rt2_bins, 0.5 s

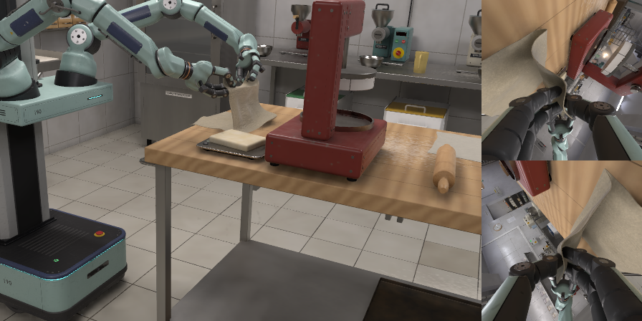R 825 93 1038, 47 82 -33, -64 5 -77, 0, tips 0 -6 177, 15 8 178, -15 10 179. L 825 274 1036, 47 -81 -34, 64 5 77, 0, tips 0 8 178, 15 -8 180, -15 -8 178. Camera 1608 -1516 1384, -39 86 -33, 90 43 5

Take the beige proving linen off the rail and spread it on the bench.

0 99 128 85 59 90 169 255 128 128 128 128 128 128 128 128 128 99 128 85 196 89 86 255 128 128 128 128 128 128 128 128 128
